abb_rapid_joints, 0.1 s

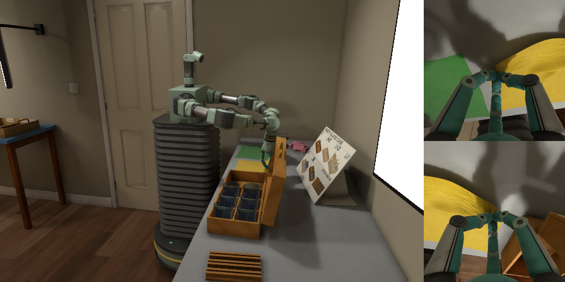R joints 88 43 -100 86 -119 94 -59, 550 -278 68, -1 0 -100, -26 -97 0, 2, tips 0 -12 143, 7 0 146, -7 0 146. L joints 84 -2 -94 62 -124 100 -42, 554 -65 68, 0 0 -100, 26 -97 0, 2, tips 0 13 143, 7 1 145, -7 1 145. Torso joints 378. Base. Camera 572 -1774 670, -21 93 -29, 98 22 -1
T_ROB_R: MoveAbsJ [87.7,42.6,-100.1,86.1,-119.0,93.8,-59.3], vmax, fine, tool0;
T_ROB_R: g_MoveTo 2.0;
T_ROB_R: Set_thumb [0.0,-12.3,142.9];
T_ROB_R: Set_index [7.3,-0.1,145.7];
T_ROB_R: Set_middle [-7.5,0.5,145.9];
T_ROB_L: MoveAbsJ [83.9,-2.1,-94.3,61.7,-124.4,100.3,-41.9], vmax, fine, tool0;
T_ROB_L: g_MoveTo 2.0;
T_ROB_L: Set_thumb [0.0,12.8,143.1];
T_ROB_L: Set_index [7.0,0.7,145.5];
T_ROB_L: Set_middle [-7.1,0.9,145.4];
Set_torso [377.5];
Set_base [0.0,0.0,0.0];

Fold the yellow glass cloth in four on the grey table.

T_ROB_R: MoveAbsJ [87.8,43.0,-100.0,87.1,-119.3,93.6,-58.6], vmax, fine, tool0;
T_ROB_R: g_MoveTo 29.7;
T_ROB_R: Set_thumb [0.0,6.9,131.2];
T_ROB_R: Set_index [-26.5,-15.3,115.4];
T_ROB_R: Set_middle [26.6,-15.4,115.5];
T_ROB_L: MoveAbsJ [84.0,-1.8,-94.3,62.8,-124.8,100.1,-41.0], vmax, fine, tool0;
T_ROB_L: g_MoveTo 29.0;
T_ROB_L: Set_thumb [0.0,-6.7,130.7];
T_ROB_L: Set_index [-26.5,15.2,115.4];
T_ROB_L: Set_middle [26.6,15.1,115.4];
Set_base [0.0,0.1,0.0];
